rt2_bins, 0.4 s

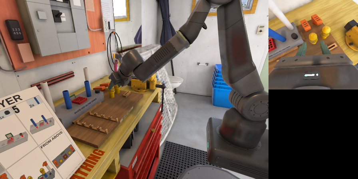R 634 43 99, 65 -29 -70, -41 -91 0, 49. Base. Camera 244 637 376, 39 -83 -39, -91 -41 -3

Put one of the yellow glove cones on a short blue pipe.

0 153 117 102 128 128 128 141 128 128 128
